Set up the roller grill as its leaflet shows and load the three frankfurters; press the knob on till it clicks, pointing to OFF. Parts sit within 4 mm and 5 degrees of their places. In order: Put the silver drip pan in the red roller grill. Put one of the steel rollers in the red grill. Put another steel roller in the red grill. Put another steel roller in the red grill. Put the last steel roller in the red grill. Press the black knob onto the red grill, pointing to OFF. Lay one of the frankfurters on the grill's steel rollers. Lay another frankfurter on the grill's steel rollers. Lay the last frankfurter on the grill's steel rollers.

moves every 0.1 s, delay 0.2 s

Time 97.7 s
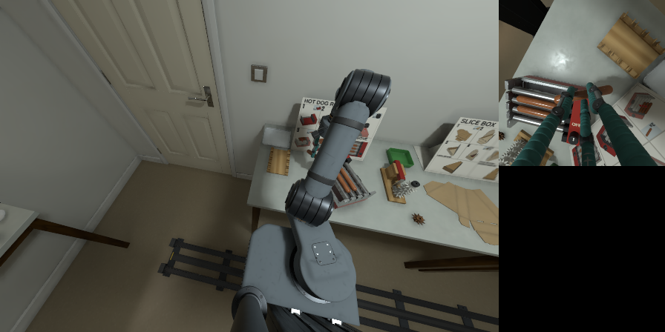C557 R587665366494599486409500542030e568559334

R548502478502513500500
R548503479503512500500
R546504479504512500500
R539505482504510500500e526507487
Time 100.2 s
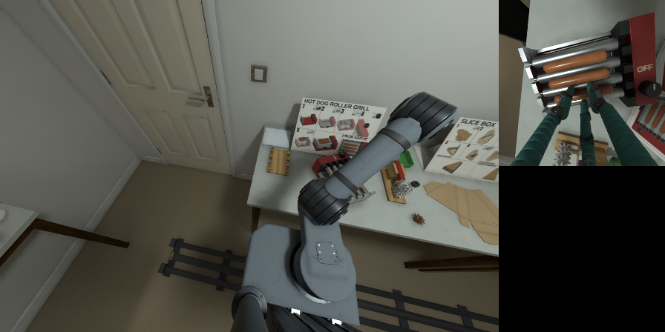C557 R625677347488599496430494571035e596567324

hold
R500493500
R501484500
R501476500
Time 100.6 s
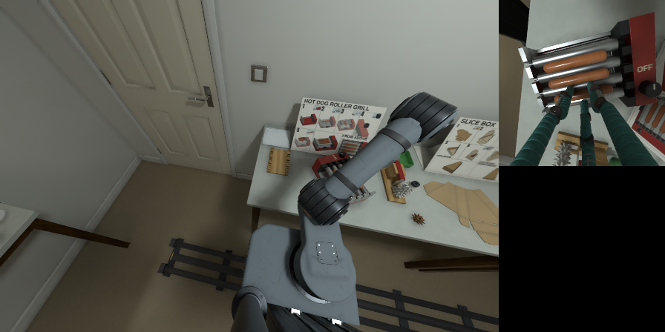C557 R625675347488599496430494571035e595566324

R501472500
R501472500500500500500
R500474500500500500535
R500481500
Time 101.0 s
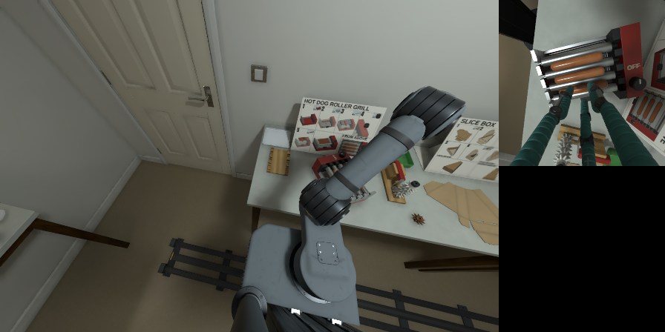C557 R626664347488599497430494571035e592561321

R500488500
R500494500
hold
hold
